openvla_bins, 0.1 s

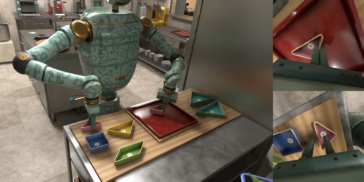R -219 157 994, -8 88 47, -41 -46 79, 31. L 154 107 1171, -18 86 48, 96 25 -8, 3. Base. Camera 681, 8 -88 -47

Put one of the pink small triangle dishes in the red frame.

128 130 129 128 128 127 71 127 130 129 128 128 128 0 128 128 128
